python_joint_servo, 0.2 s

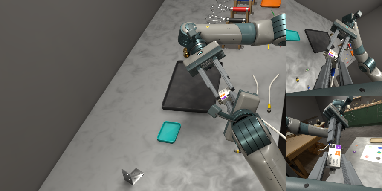R joints 72 -12 -42 36 -67 105 -56, 589 212 253, -69 67 -29, 72 56 -41, 39. L joints 22 49 7 122 -80 75 43, 548 265 273, 42 -82 -38, -19 -49 85, 19. Torso joints 724. Camera 306 1067 1011, 43 -64 -64, -88 -45 -15
right.servo_j([1.264, -0.201, -0.728, 0.635, -1.177, 1.827, -0.983])
right.gripper.move(0.039)
left.servo_j([0.386, 0.853, 0.124, 2.136, -1.396, 1.304, 0.743])
left.gripper.move(0.019)
torso.move(0.724)

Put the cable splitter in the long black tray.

right.servo_j([1.264, -0.200, -0.727, 0.636, -1.176, 1.827, -0.981])
right.gripper.move(0.029)
left.servo_j([0.379, 0.893, 0.098, 2.138, -1.379, 1.255, 1.376])
